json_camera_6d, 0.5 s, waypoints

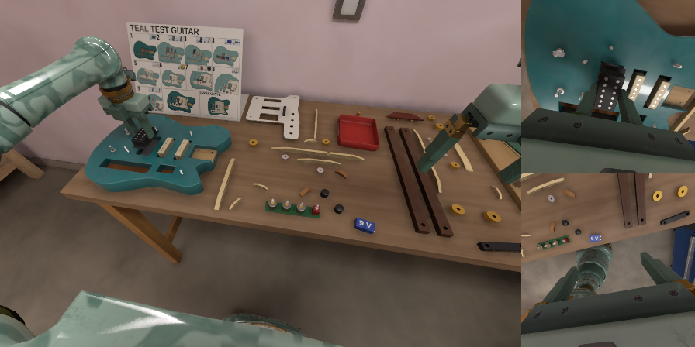R 317 -8 313, 0 62 79, 98 14 -11, 110. L -355 -123 614, 0 62 79, 99 13 -10, 37. Base. Head 10 52. Camera 1362, 0 -62 -79
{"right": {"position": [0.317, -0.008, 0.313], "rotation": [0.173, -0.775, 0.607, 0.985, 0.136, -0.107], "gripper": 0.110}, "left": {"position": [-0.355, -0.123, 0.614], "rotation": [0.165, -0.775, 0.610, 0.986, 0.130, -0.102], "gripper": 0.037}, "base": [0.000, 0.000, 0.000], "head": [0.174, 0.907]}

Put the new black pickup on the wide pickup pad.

{"right": {"position": [0.318, -0.008, 0.313], "rotation": [0.173, -0.776, 0.607, 0.985, 0.136, -0.107], "gripper": 0.110}, "left": {"position": [-0.355, -0.114, 0.621], "rotation": [0.165, -0.780, 0.604, 0.986, 0.131, -0.100], "gripper": 0.027}, "base": [0.000, 0.000, 0.000], "head": [0.173, 0.908]}
